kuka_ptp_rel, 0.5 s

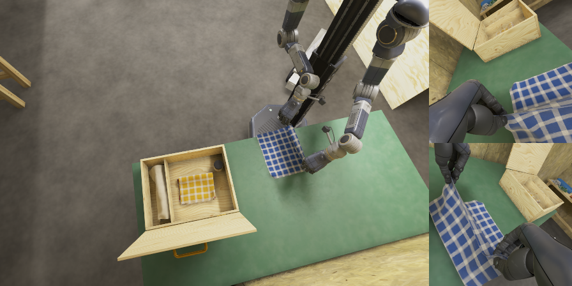R joints -68 9 9 82 -31 -67 65, 354 117 978, -1 11 -99, 100 5 0, 0, tips 15 43 123, 21 56 125, 5 54 125, -12 50 121, -28 52 110. L joints 74 16 -54 80 40 -63 -41, 466 322 976, -3 -10 -99, -97 26 1, 0, tips 12 -40 125, 17 -51 126, 4 -49 126, -13 -47 122, -28 -49 109. Torso joints 840. Base. Camera 1024 282 2060, -26 -29 -92, -74 67 0

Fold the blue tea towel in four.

R: PTP_REL {A1 6.28, A2 3.22, A3 3.87, A4 -5.48, A5 7.03, A6 2.96, A7 -8.94}
L: PTP_REL {A1 -13.74, A2 9.09, A3 -0.64, A4 -10.61, A5 -0.02, A6 3.73, A7 10.86}
